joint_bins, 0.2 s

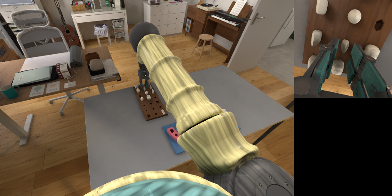R joints 104 7 -21 61 26 -47 -19, 910 -467 66, 0 0 -100, 19 98 0, 26. Torso joints 739. Base. Head -30 45. Camera 120 -41 810, 61 -35 -71, -50 -87 0

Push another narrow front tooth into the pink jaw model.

125 129 129 126 128 130 128 60 128 128 128 128 128 128
